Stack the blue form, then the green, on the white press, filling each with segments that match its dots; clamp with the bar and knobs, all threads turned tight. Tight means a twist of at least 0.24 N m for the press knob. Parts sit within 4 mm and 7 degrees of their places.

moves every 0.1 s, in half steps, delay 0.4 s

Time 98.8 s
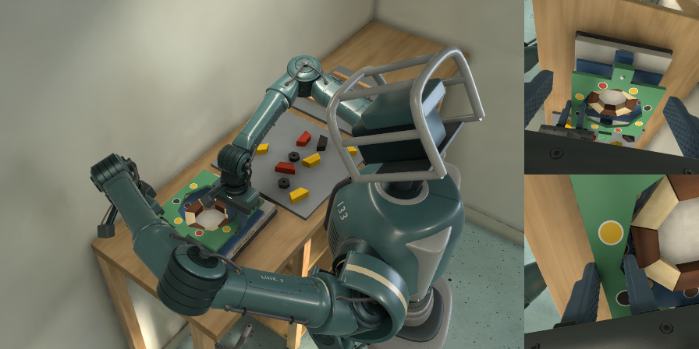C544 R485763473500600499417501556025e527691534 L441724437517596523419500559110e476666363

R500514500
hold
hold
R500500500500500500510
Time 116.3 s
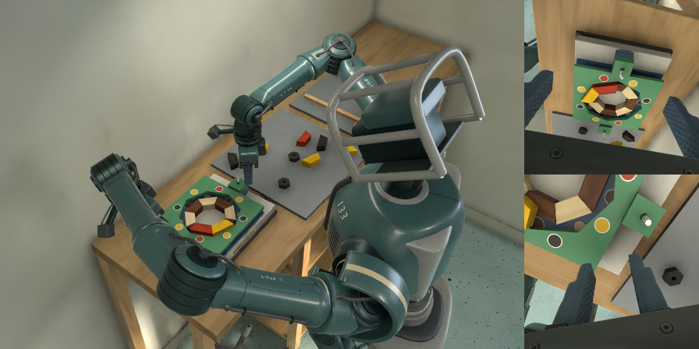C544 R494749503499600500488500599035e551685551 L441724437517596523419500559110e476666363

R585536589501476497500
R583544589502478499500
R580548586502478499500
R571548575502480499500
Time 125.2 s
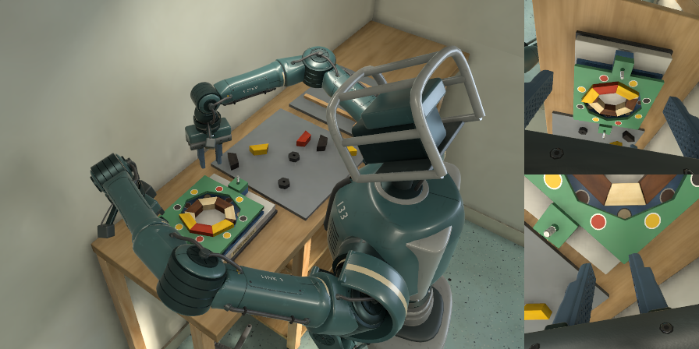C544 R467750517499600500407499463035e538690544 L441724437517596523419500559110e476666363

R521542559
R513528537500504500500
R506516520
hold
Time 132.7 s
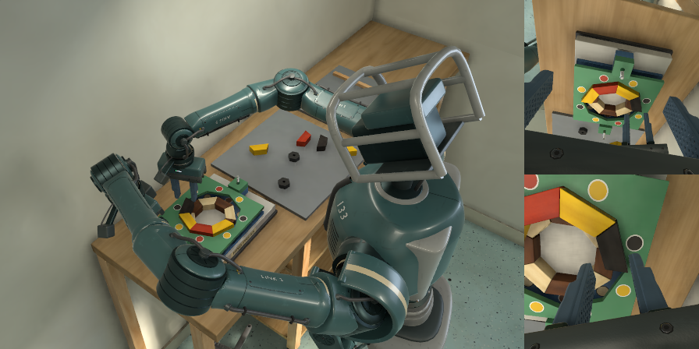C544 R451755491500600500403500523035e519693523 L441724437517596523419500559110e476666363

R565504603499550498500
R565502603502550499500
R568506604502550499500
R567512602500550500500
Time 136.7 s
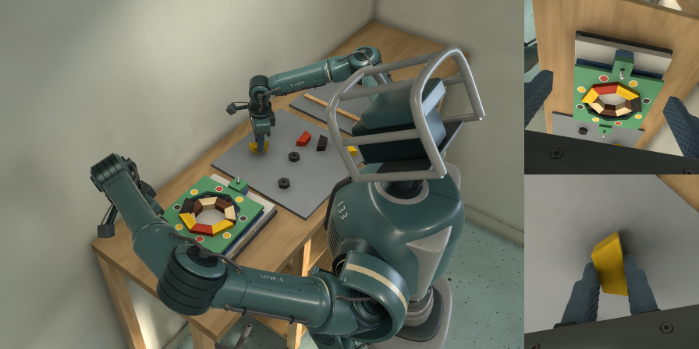C544 R499776563500600500483500598025e570700560 L441724437517596523419500559110e476666363

R446438414500484500500e443466481
R440452405500482500500e431468474
R438464402500482500500e428474469
R434478400500480500500e421480462
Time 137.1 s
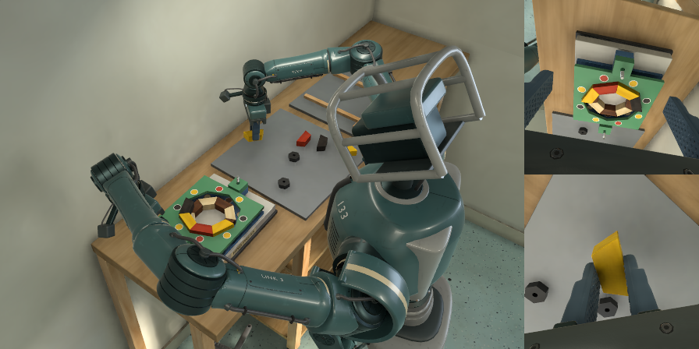C544 R494758556500600500478499597025e569694559 L441724437517596523419500559110e476666363

R433488398500480500500e419486456
R435496397497480499500e418492452
R435502397498480501500
R439516404498482501500
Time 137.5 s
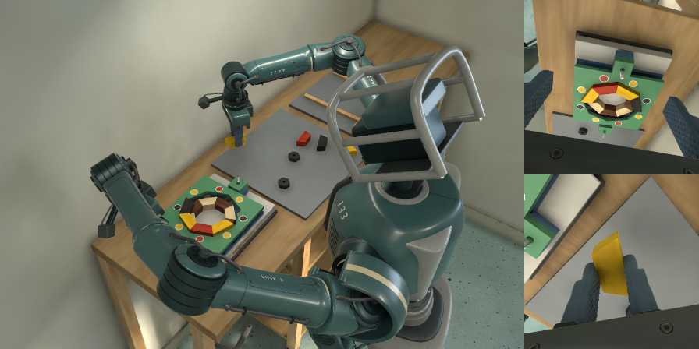C544 R481749536500600501465499594025e556688554 L441724437517596523419500559110e476666363

R445528412500484500500
R453536428500488500500
R464538447501492502500
R479532469
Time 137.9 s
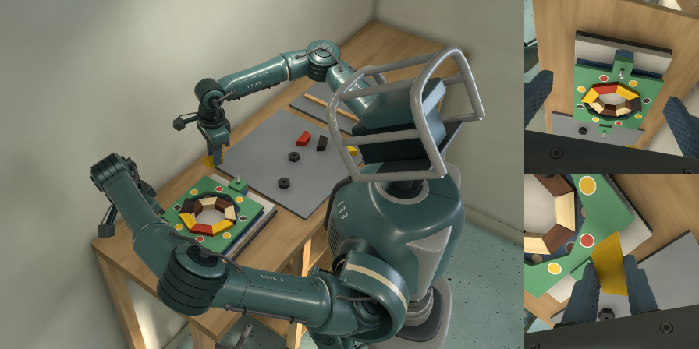C544 R467748514500600500452500588025e538686543 L441724437517596523419500559110e476666363

R491522487
R499510498498500501500
hold
hold
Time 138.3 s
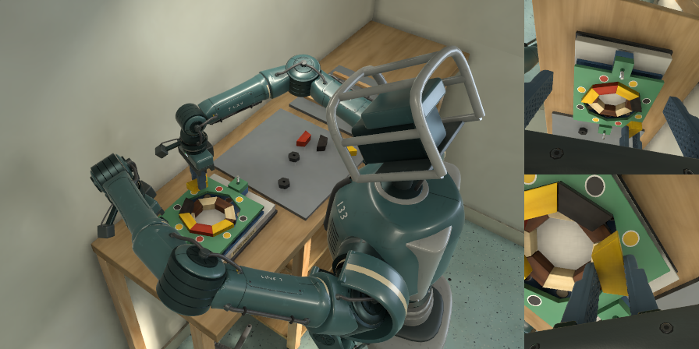C544 R458756500500600501445500583025e526690532 L441724437517596523419500559110e476666363

R500500500
R500502500
R504514499500502500500
R507526500
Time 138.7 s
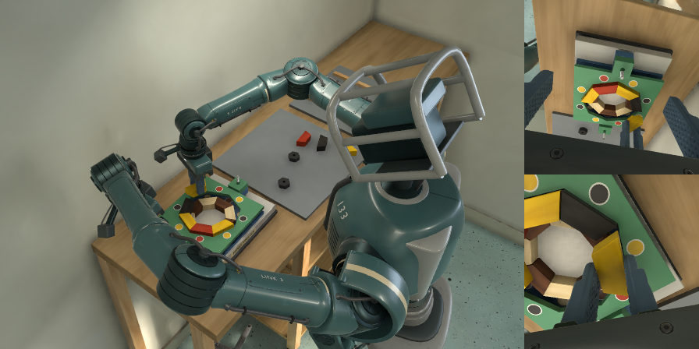C544 R458758499500600500445500583025e525691531 L441724437517596523419500559110e476666363

R507536500500502500500
R503540501
R497532502
R492516503
hold
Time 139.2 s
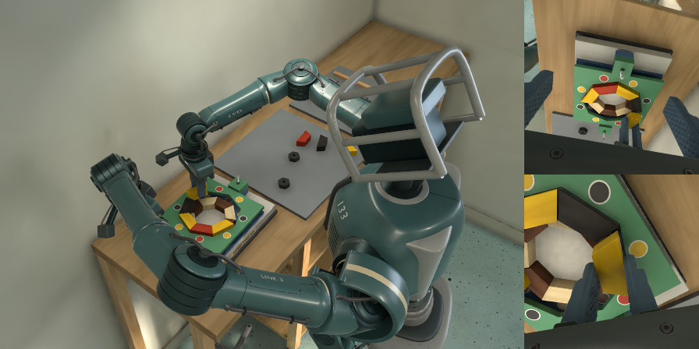C544 R458762499500600500445500584025e525692532 L441724437517596523419500559110e476666363

R497500499
hold
hold
R500500500500500500510
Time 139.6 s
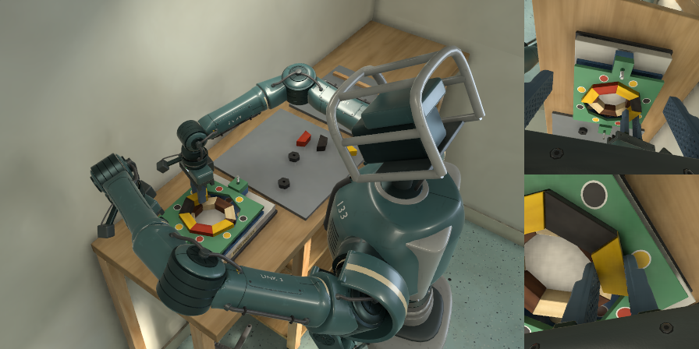C544 R458767500500600500446500584025e524696532 L441724437517596523419500559110e476666363

hold
hold
hold
R500498500
R500488500
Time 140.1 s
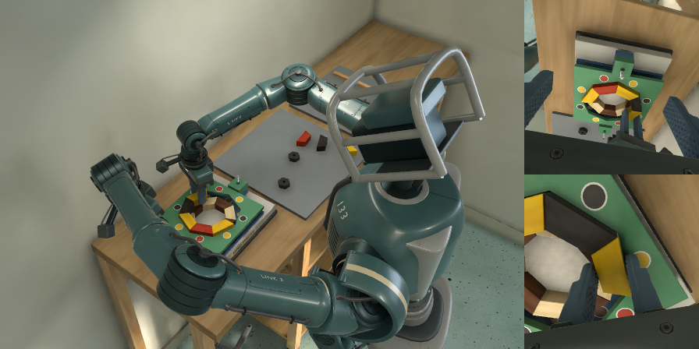C544 R458767499500600500446500584034e524696531 L441724437517596523419500559110e476666363

R500472500
R502446503
R507428507
R521428520500496500500e527458518
R536442536500492500500
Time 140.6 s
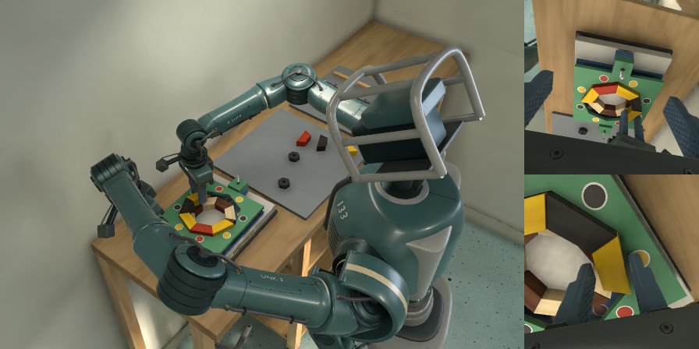C544 R458765499500600500446500584035e524695531 L441724437517596523419500559110e476666363

R558468560500490500500
R576488576500488500500
R587500586501486497500
R589502587502484499500
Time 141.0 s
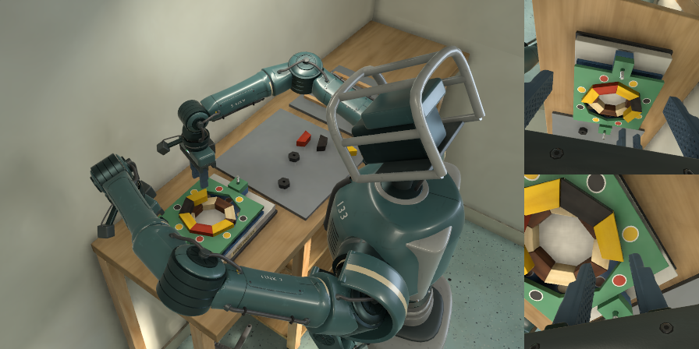C544 R461752502500600500444500583035e527689533 L441724437517596523419500559110e476666363

R589502587500484500500
R591502591500484500500e608510548
R590502589499484498500e605512537
R589506587501482497500e605522530
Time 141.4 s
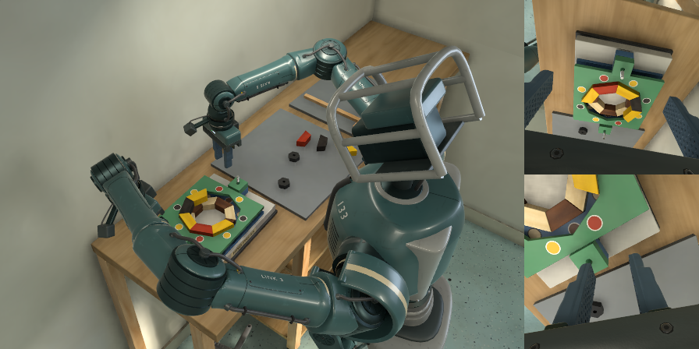C544 R477749518500600500437500577035e543686546 L441724437517596523419500559110e476666363

R589512587502484499500e602530522
R587518588502484499500e602534515
R585526585500486500500e594534506
R585534585500486500500e589536500
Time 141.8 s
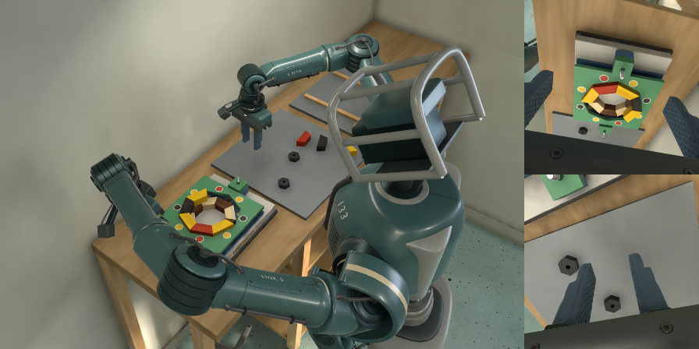C544 R496749537500600500428500569035e565689557 L441724437517596523419500559110e476666363

R584542583502486499500e583536494
R581546580502488499500
R571546568500490500500
R558540557500492500500
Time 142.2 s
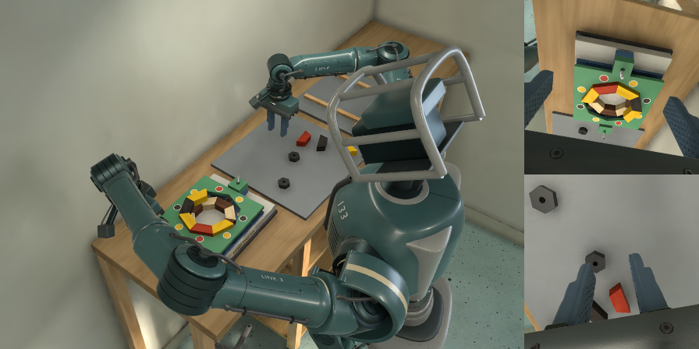C544 R514754555499600500420500561035e587696560 L441724437517596523419500559110e476666363

R541530542502494499500
R524518525502496499500
R510508510
hold
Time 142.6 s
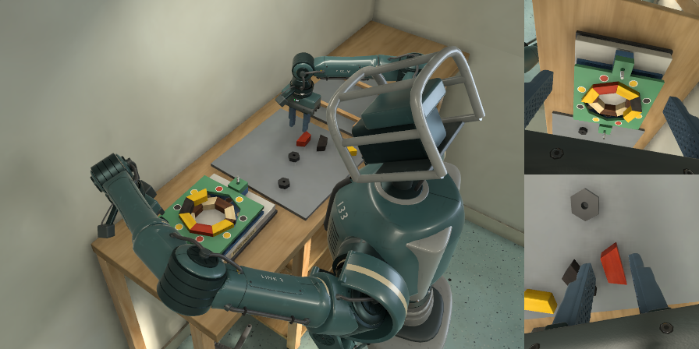C544 R530763571499600500416500554035e603703559 L441724437517596523419500559110e476666363

hold
hold
hold
R498512501
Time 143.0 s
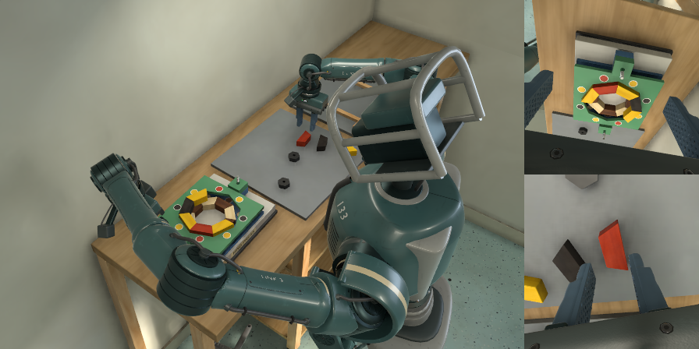C544 R535767576500600500414500551035e608705557 L441724437517596523419500559110e476666363

R498526501
R501542502
R499548503
R498544501
R498534501
R500520500
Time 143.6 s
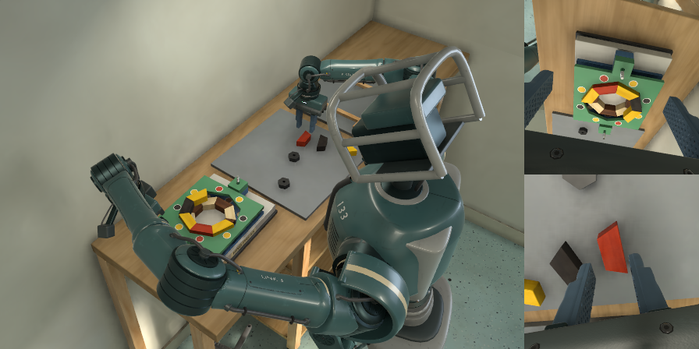C544 R535769576500600500414500551035e607705557 L441724437517596523419500559110e476666363

R500510500500500500465
hold
hold
hold
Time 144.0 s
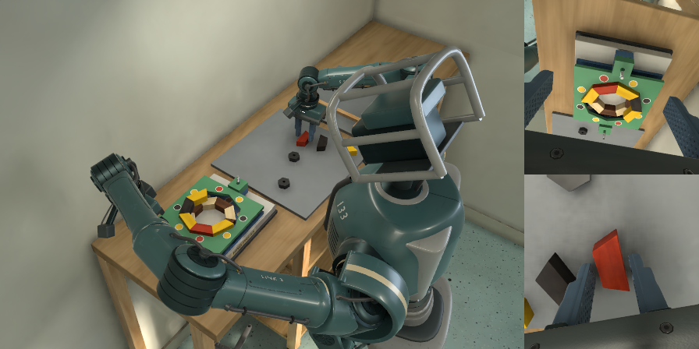C544 R535778576500600500414500551035e605706558 L441724437517596523419500559110e476666363

hold
hold
R500486500
R500470500
